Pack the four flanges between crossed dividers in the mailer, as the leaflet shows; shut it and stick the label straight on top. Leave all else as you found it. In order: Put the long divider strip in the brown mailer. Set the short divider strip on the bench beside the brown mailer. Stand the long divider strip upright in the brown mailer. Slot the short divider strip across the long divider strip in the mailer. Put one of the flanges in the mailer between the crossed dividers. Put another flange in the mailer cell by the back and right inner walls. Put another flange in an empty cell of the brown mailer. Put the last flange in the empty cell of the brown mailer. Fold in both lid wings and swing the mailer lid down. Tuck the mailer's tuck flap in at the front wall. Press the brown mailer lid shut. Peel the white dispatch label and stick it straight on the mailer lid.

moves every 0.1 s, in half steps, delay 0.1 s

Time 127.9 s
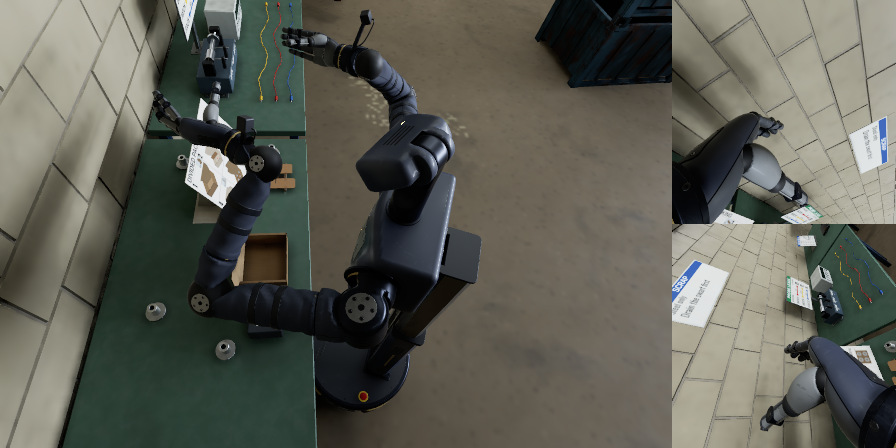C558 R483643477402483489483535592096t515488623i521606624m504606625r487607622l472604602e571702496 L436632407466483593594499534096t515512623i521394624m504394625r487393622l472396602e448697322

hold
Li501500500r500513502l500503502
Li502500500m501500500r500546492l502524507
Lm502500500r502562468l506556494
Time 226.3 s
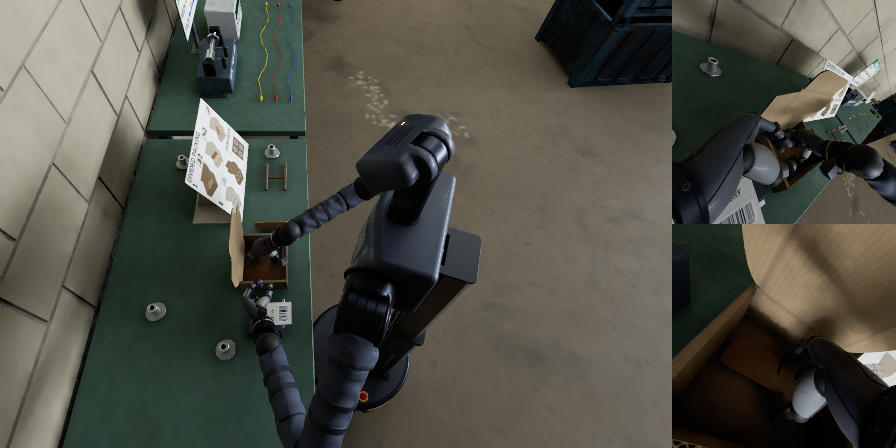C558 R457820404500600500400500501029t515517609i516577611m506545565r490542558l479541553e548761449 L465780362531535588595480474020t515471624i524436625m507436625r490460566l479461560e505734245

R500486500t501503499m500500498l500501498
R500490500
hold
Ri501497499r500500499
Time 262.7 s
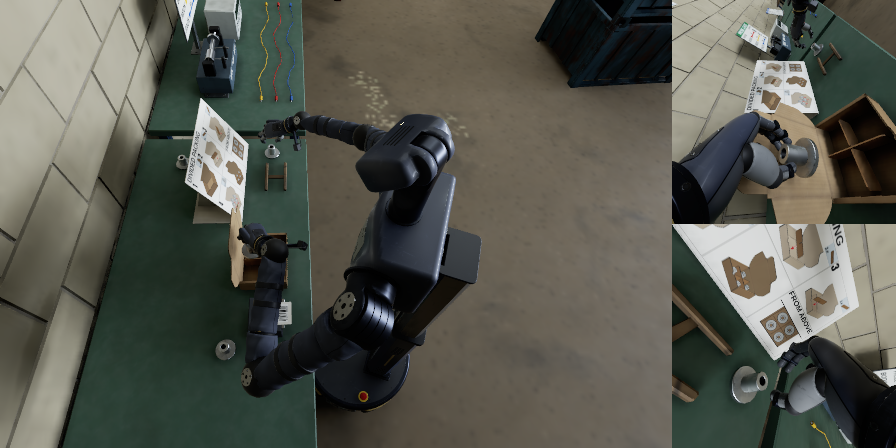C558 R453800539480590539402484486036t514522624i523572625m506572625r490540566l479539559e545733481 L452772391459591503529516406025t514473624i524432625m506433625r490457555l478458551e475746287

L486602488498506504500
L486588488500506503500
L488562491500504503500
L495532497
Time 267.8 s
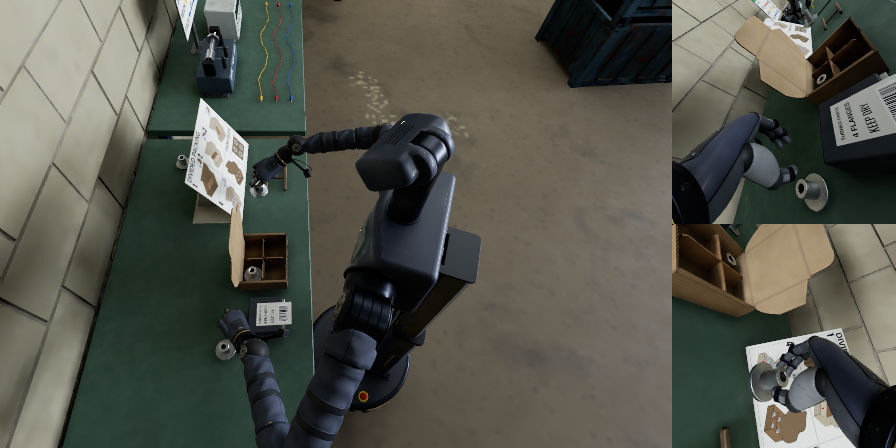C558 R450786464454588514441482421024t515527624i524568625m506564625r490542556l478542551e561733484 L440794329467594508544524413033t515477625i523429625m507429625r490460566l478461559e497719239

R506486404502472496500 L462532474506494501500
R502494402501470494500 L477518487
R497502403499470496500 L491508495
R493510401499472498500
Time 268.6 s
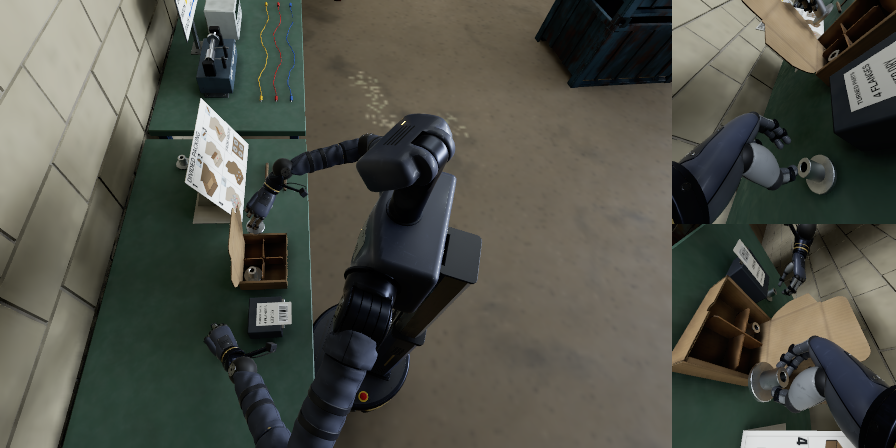C558 R449787424456590497475485404024t515527624i524568625m506564625r490542556l478542551e547741476 L433800324466593510547527416033t515477625i523429625m507429625r490460566l478461559e497721240

R490516449497484500500
R495508471497490500500
R500504487
hold
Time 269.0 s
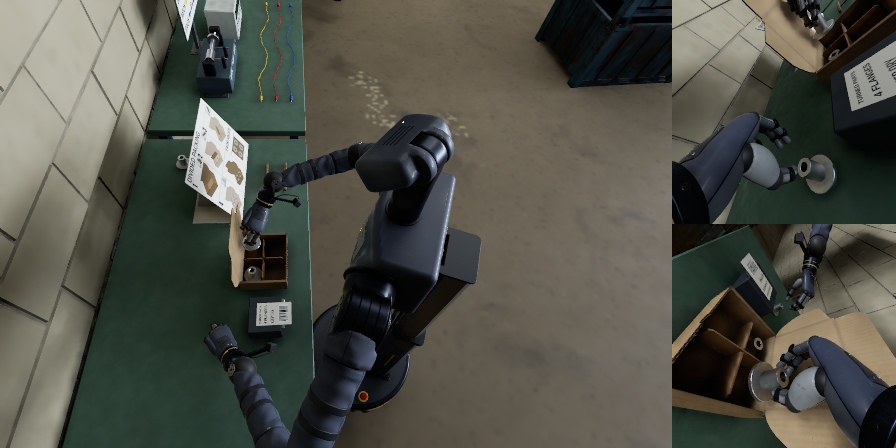C558 R447792412457590491487484402024t515527624i524568625m506564625r490542556l478542551e540744470 L433800324466593510547527416033t515477625i523429625m507429625r490460566l478461559e497721240

hold
R500512503499500493500 L501514494t500504500i500496500m500496500
R498528504499500488500 L501528489t500508500i500492500m500491500
R500548503500500490500 L500540490
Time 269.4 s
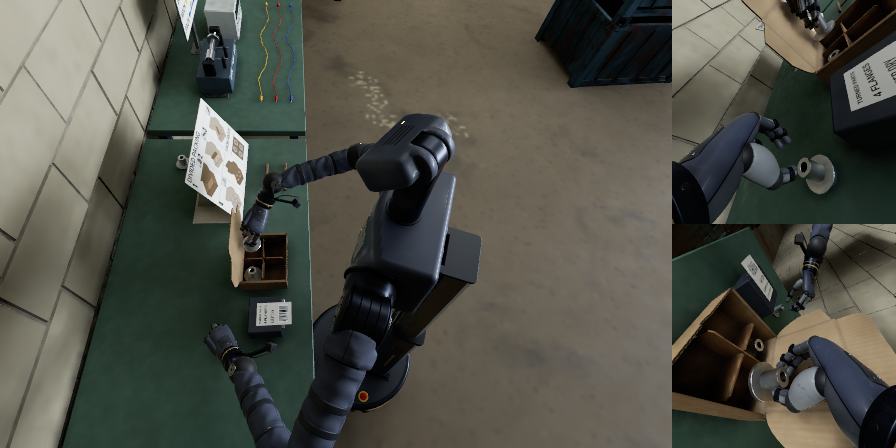C558 R447794412460591490487484402024t515527624i524568625m506564625r490542556l478542551e539745468 L433802323466593510547526416037t515479625i523427625m507428625r490460566l478461559e498723241

R500560500 L499546496i500495500
R501562502 L500538500
R500552500 L501526502
R503536500 L500512500
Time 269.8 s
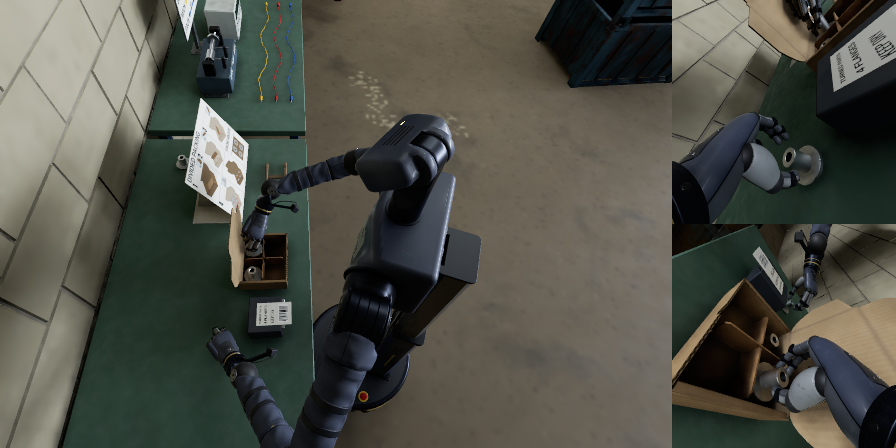C558 R447805412463592490487484402024t515527624i524568625m506564625r490542556l478542551e538748465 L433810322466593510547527416049t514485625i524421625m507421625r490460566l478461559e500728243

R502520499
hold
R500502500
hold
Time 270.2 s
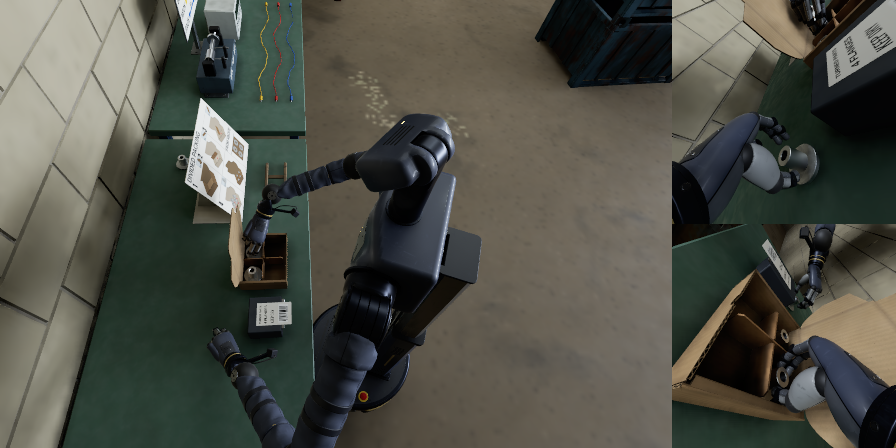C558 R447810412463592490487484402024t515527624i524568625m506564625r490542556l478542551e538749463 L433812322466593510547527416050t514485625i524421625m507421625r490460566l478461559e500729244

hold
Rt501512497i499492498m501495498 Lt501494500i500504500m500504500
Rt500504499i500497499m500498499 Lt501486500i500512500m500512500
Rt500499500i500501500m500501500 Lm500512500
Rt500498500i500502500m499502500 Li500512500m500512500
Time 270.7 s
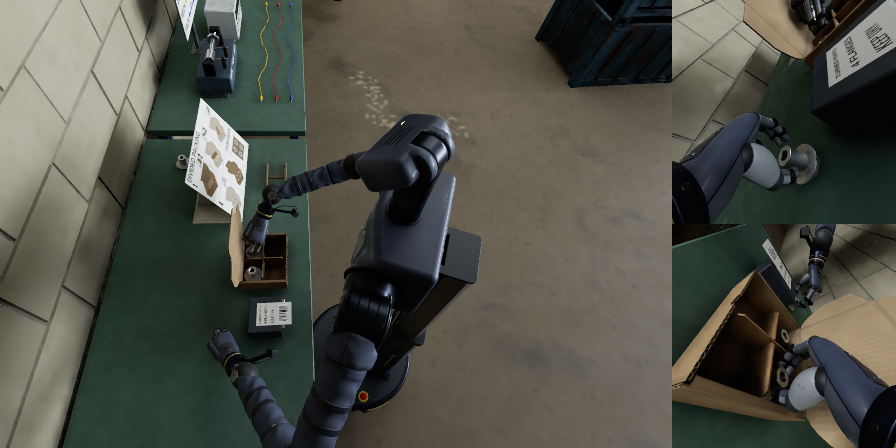C558 R447810412463592490486485402026t515526624i524568625m506565625r490542556l478542551e538749463 L433812322466593510547527416030t515475625i524430625m507430625r490460566l478461559e500729244

Rt500497500i500504500m500503500 Lt500500499i500499500m500499499
Rm500503500 Lt500494498i500500499m499501498r500500498l501500499
Lt501486495i499502498m499503497r500500497l501500497
Rt500498500i500498500 Lt501484496i499506498m499506498
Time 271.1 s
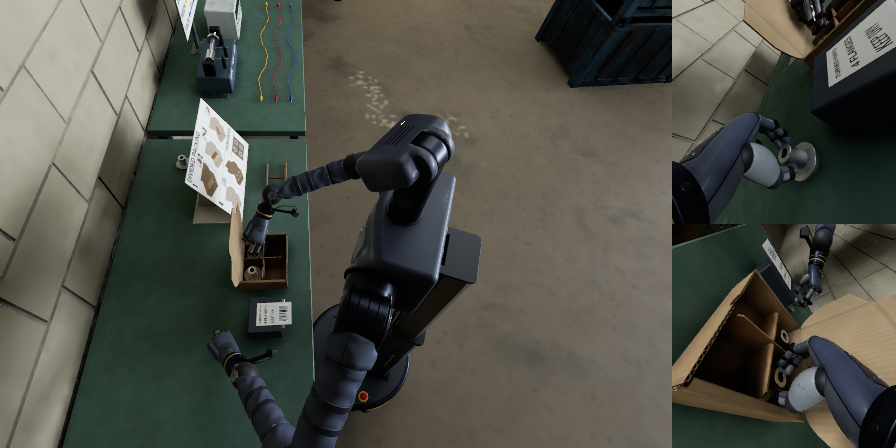C558 R447810412463592491486485402031t515524624i524572625m506568626r490542556l478542551e538749463 L433812322466593510547527416028t515473624i524431625m506430625r490460564l479461558e500729244

Rt500498500 Lt501485496i499508498m500508498r500500497
R501494502t500497500 L501490502t501487497r500500497l501500498
R501484502 L501478502i499509499m500508498l501499498
R501464504 L503454508r500500497l500499498
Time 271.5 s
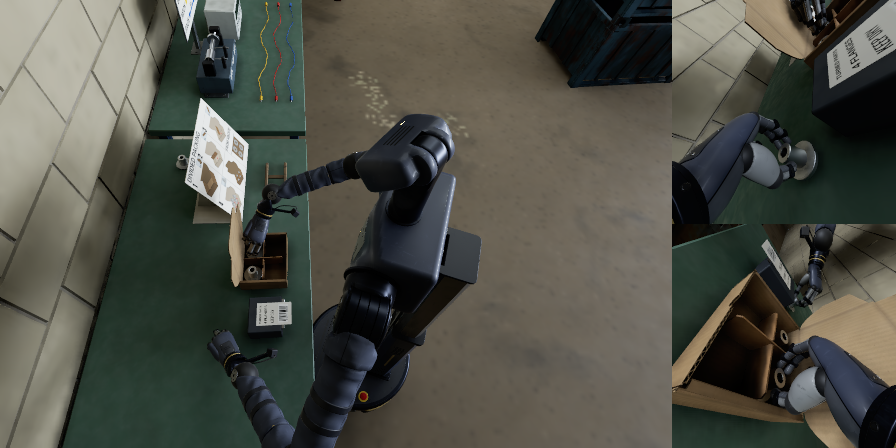C558 R447809412463592491486485402031t515523624i524570625m506569626r490542556l478542551e538749463 L433810322466593510547527416026t516473624i524432625m506432625r490460561l479460555e500728243

R502444506 L507434515t501485496i499507499l500500498
R505426513497502500500t500501500i500501500m500502500r500499502l500499502 L516422533499502498500r500499497l500500498
R511414524497506500500r500499504l500499503 L525422551499502496500
R516410536499508498500r500497505l501498506 L533426561499502496500
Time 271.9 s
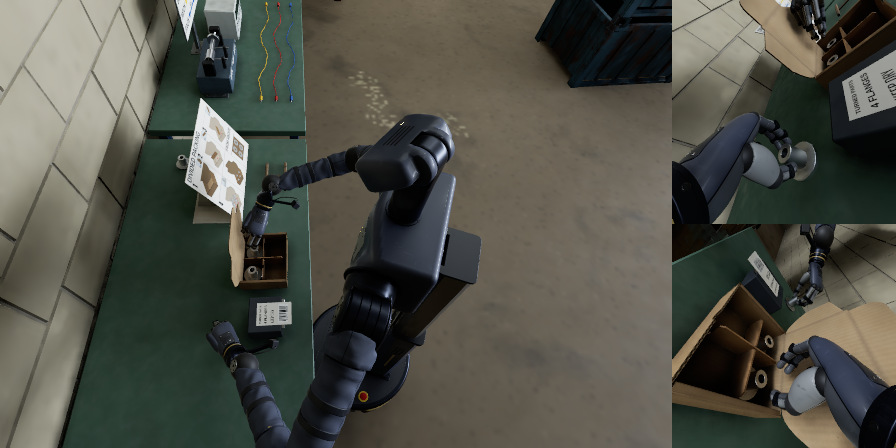C558 R448796414463592490485484402033t515522624i524570625m506570626r490542557l478542551e539746468 L435797327466594510547526416026t515473624i524432625m506432625r490460559l479460553e497721240

R519410544498508497500m501501500r500499506l500499503 L541434562499504496500r500499498l500499498e473486508
R519410546495510497500 L548444564
R515408544495510497500r500501503l500500502 L553452565500502497500
R506406536495514497500r500500502 L556462568500502497500t500485496i499507498m500506498r500498499l500499499
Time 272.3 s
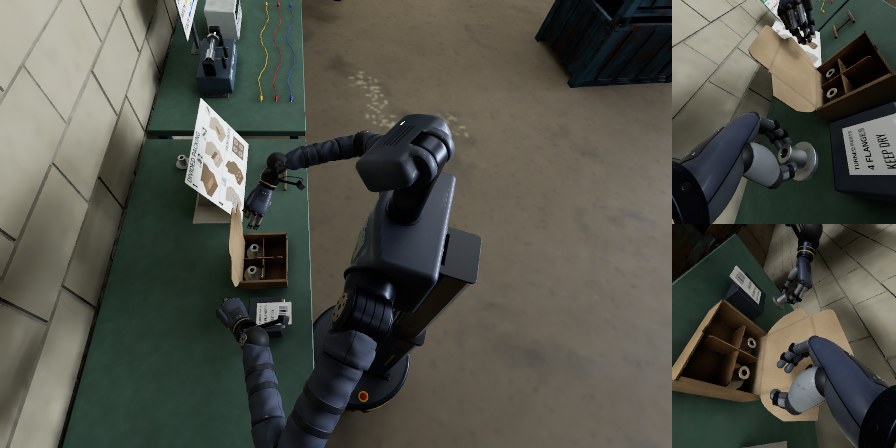C558 R452774425464593491477482404033t515523624i524570625m507571626r490540564l478540556e546735480 L446782343469595510546524415026t515473624i524432625m506432625r490459556l478459551e492720242

R495404529495516497500r500500502 L556470571500502500500
R487400523492518496500r500500502l500500502 L550478577
R482398519492520496500 L543486581501500502500
R474402515493520495500 L534498585502498503500e488576575
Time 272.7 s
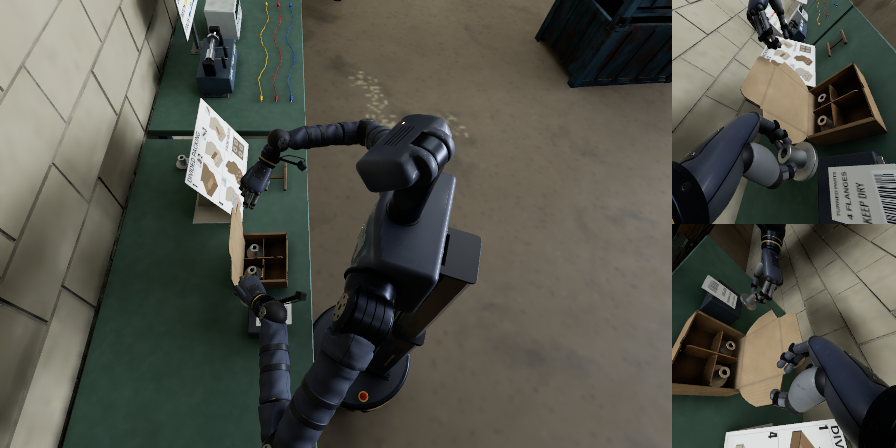C558 R450753430465593491464478409033t515523624i524570625m507571626r490540566l478540558e545728485 L456777359469595511545524414026t515473624i524433625m506432625r490457556l478458550e490733252

R467408516493520495500l501499501 L531510588
R453418511491520495500 L531526588500498503500
R439430510491522495500 L532540587501498504500
R425442508492522496500 L535550580501496504500
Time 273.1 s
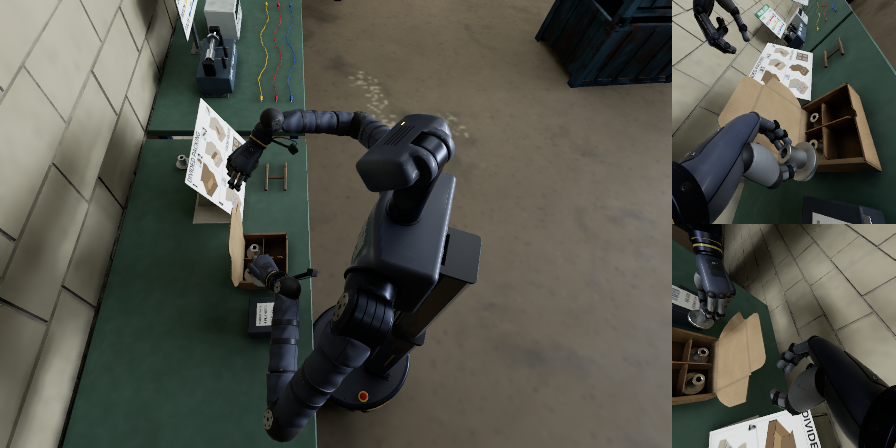C558 R442737432467594490452475416033t515523624i524570625m507571626r490540566l479539559e538723485 L462781375467594510546525415026t514473624i524433625m506432625r490457556l478458550e489745266

R414448507492524496500 L534550570
R408448506493524495500 L527538550e518532552
R407448504493524495500 L516524533e510518533
R407450504492524496500 L507512515e505508516
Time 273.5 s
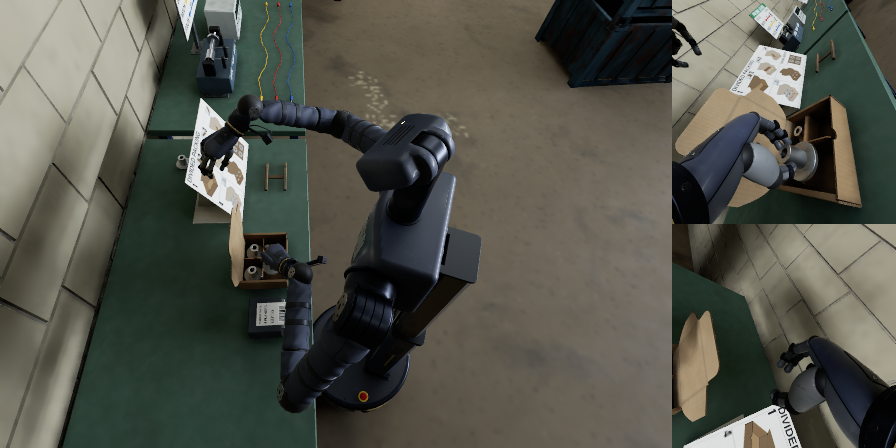C558 R424725434469595490437472428033t515523624i524570625m507571626r490540566l479539559e523718480 L468791389466593510547526416026t514473624i524433625m506432625r490457556l478458550e494757281

R407450504492524496500 Le502502503
R408450506492524496500
R408448506492524496500
R407450507493524498500
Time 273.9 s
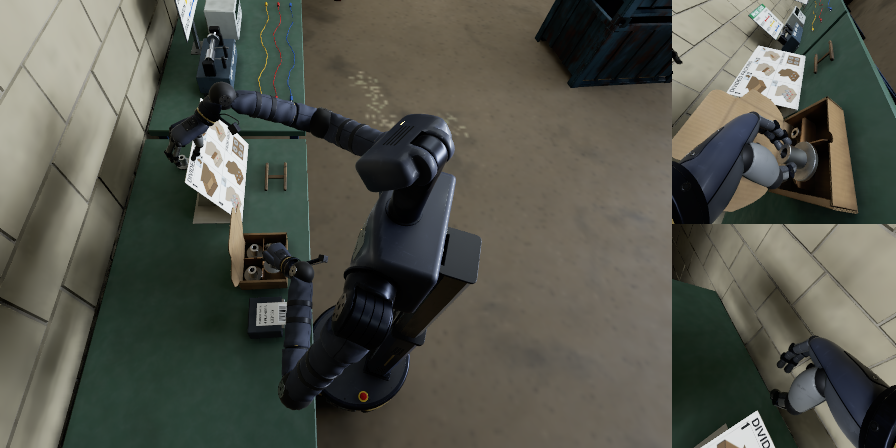C558 R402713435472595489423471443033t515523624i524570625m507571626r490540566l479539559e503706468 L469792390466593510547527416026t514473624i524433625m506432625r490457556l478458550e495758283

R407450507493524498500
R414456507495522497500
R428460506496520498500
R448472505497516500500
